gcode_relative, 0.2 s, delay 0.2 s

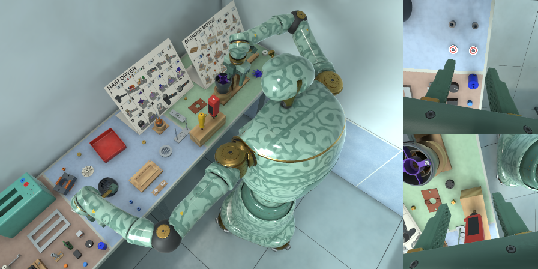R 399 -82 1062, 1 1 -100, -99 -14 -1, 58. L 273 680 962, 0 -2 -100, -100 0 0, 42. Base. Camera -185 541 2029, 41 -29 -86, -63 -77 -4

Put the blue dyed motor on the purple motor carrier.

T1 G91 G1 X-0.6 Y-47.3 Z-0.6
T2 G91 G1 X-11.5 Y36.9 Z-19.6 A-0.1 B0.0 C-0.9 S41.7
